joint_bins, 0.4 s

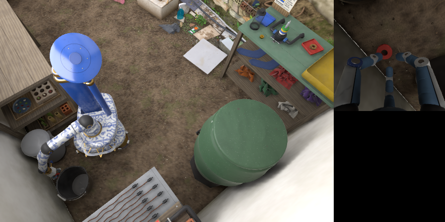R joints 64 87 0 63 -1 29 -118, 295 -474 84, 0 0 -100, 56 83 0, 34, tips 0 -26 147, 22 12 147, -21 12 147. Torso joints 60. Base. Camera 781 492 2206, -39 9 -91, 21 98 1

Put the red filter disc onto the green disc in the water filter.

128 139 128 111 128 134 128 140 128 117 128 138 134 128 118 134 128 128 128 128 128
